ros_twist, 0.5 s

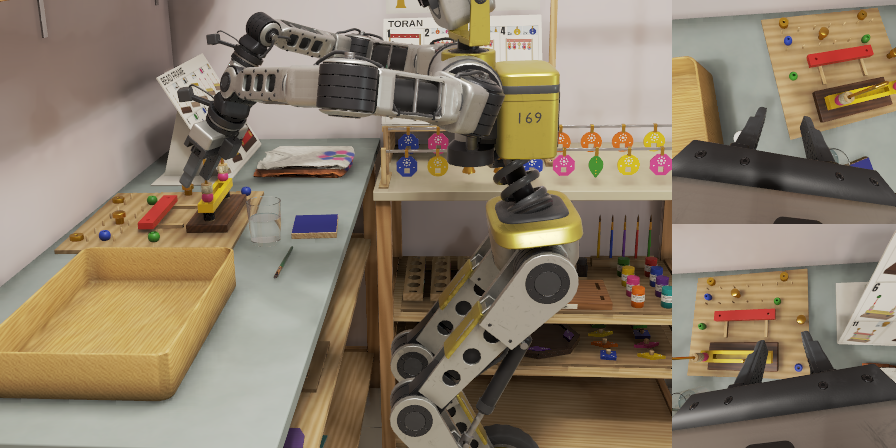R 580 -208 208, 56 9 -83, 17 -99 0, 48. L 548 168 160, 50 -24 -83, -44 -90 -1, 49. Base. Camera 174 1798 591, 7 -95 -31, -100 -6 -4

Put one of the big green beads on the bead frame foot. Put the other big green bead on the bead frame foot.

right_twist: {linear: {x: 0.161, y: 0.041, z: -0.149}, angular: {x: 0.01, y: 0.05, z: 0.07}}
right_gripper: {position: 0.044}
left_twist: {linear: {x: 0.152, y: -0.101, z: -0.127}, angular: {x: 0.03, y: 0.05, z: -0.47}}
left_gripper: {position: 0.046}
cmd_vel: {linear: {x: 0.000, y: 0.000}, angular: {z: 0.000}}
